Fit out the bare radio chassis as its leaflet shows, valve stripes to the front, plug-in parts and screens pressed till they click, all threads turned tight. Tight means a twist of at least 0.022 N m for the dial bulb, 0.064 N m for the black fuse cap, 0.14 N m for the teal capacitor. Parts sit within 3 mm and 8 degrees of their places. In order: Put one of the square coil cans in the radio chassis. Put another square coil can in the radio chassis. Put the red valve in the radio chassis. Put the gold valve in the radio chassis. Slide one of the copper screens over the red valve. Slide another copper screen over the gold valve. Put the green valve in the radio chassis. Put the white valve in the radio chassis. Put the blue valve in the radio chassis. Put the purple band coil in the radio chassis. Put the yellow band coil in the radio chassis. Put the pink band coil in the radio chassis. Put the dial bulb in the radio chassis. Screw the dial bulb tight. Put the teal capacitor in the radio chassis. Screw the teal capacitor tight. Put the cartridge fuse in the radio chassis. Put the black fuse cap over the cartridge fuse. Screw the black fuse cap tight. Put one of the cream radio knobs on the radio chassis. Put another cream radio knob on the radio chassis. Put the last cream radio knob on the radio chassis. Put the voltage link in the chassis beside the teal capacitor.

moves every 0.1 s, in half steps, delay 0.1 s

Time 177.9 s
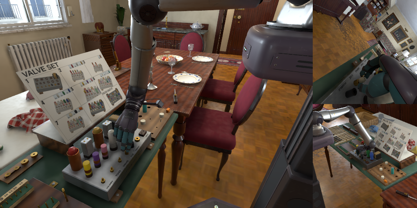C528 R476617370479594474499473404018t515530625i524563626m506563626r490540566l479539560e498500369

R502498501502504501500t500506500i500494500m500494500
R503498499500510500500t500500499i500494499m500499499
R506498499499528502500t500504499i500498500m500497499
R508500498499550502500t501510497i499498499m500495498r500500499l500500499
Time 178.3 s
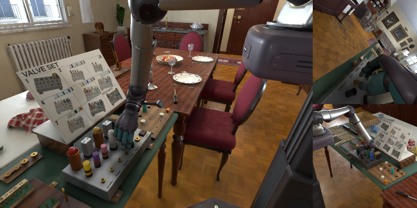C528 R476617371478594475498473404010t515534625i524558626m507559626r490540566l479539560e498499369

R509500497499582502500t502515495i498496498m499493497r500500497l500500497
R511500495500610500500t502515495i499494498l501500497e499460526
R510498492500630500500t502516495i499493498m499493497r500500497e500464524
R510498490500636500500i499493497m500493497r500500497l501501498e500472517
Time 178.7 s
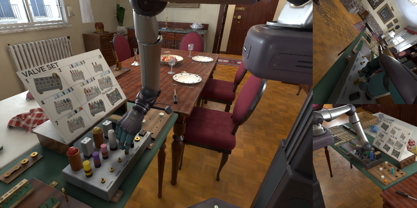C528 R476617370469594484461472412007t515535624i524558626m506557626r490540563l479539557e498494373

R507498490500636500500l501500498e500484507
R505498489500634500500r500500497l500500498
R503498488501634498500
R501498488501634498500i498494498r500501497l500500498
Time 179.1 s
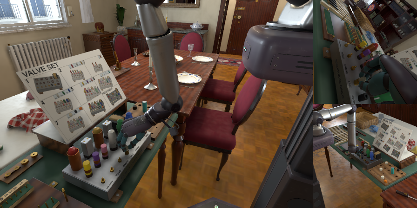C528 R477617370467594510411472465007t515535624i524557625m506557626r490540560l479540555e498491375

R498498489500636500500
R497498491500636500500l500501498
R496498492500638500500e504540498
R494498494501640498500r500501499e507548504
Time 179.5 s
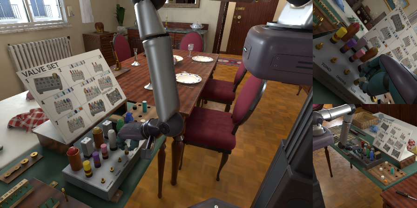C528 R476617369483594530411472536007t514535624i524557625m506557626r490540558l479540553e498493372

R493498496501640498500e510560507
R491498499498640499500r499501499l500501499e513568506
R492498502498640499500
R492498504498638499500
